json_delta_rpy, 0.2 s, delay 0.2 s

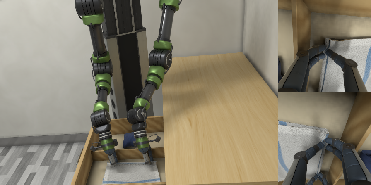R 360 -310 659, -4 13 -99, -97 25 7, 0, tips 0 -8 144, 12 9 146, -12 9 146. L 440 -158 659, 0 20 -98, 89 -45 -9, 0, tips 0 12 144, 12 -5 146, -12 -3 146. Base. Camera 1529 -618 1597, -83 34 -43, 42 90 -10

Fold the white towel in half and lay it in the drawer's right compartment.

{"right": {"grip": 0.15, "thumb": {"thumb_x": 0.0, "thumb_y": -19.6, "thumb_z": 4.5}, "index": {"index_x": 0.0, "index_y": 17.2, "index_z": 3.1}, "middle": {"middle_x": 0.0, "middle_y": 15.7, "middle_z": 3.0}}, "left": {"position": {"x": 0.3, "y": 0.1, "z": -0.4}, "grip": 0.14, "thumb": {"thumb_x": 0.0, "thumb_y": 17.0, "thumb_z": 4.9}, "index": {"index_x": 0.0, "index_y": -19.0, "index_z": 3.4}, "middle": {"middle_x": 0.0, "middle_y": -19.5, "middle_z": 3.5}}}
